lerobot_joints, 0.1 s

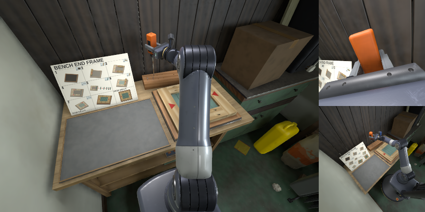R joints 20 51 62 112 50 -122, 790 -103 308, 91 42 1, 42 -91 1, 42. Torso joints 507. Base. Head -20 49. Camera 16 126 680, 62 -23 -75, -35 -94 0
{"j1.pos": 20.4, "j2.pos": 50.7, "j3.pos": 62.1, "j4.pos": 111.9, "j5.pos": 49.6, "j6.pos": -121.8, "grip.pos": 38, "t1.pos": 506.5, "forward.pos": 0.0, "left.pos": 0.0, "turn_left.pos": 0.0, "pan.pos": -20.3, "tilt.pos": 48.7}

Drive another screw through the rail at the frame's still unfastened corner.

{"j1.pos": 20.2, "j2.pos": 51.1, "j3.pos": 62.1, "j4.pos": 113.0, "j5.pos": 49.3, "j6.pos": -122.5, "grip.pos": 29, "t1.pos": 506.7, "forward.pos": 0.0, "left.pos": -0.2, "turn_left.pos": 0.0, "pan.pos": -20.2, "tilt.pos": 48.6}
